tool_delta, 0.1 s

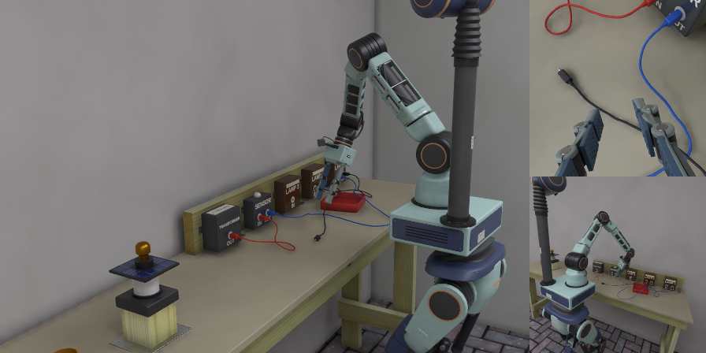R 186 593 1959, -37 89 -25, -58 -1 82, 41. Base. Camera 704, -1 26 97, 100 3 0

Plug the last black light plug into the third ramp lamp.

R527470521509500484500 B500500500
